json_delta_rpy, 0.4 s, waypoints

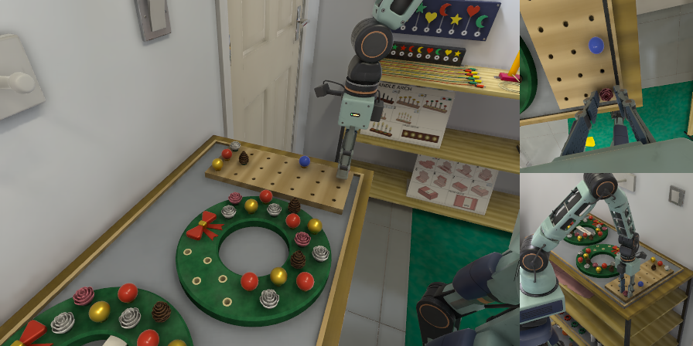R 415 7 55, 0 0 -100, 39 -92 0, 35. Base. Camera 173 592 471, 53 -61 -59, -75 -66 1

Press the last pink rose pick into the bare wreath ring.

{"arm": {"grip": 0.12}, "base": {"forward": 0.1, "left": 0.1, "turn_left": 0.0}}
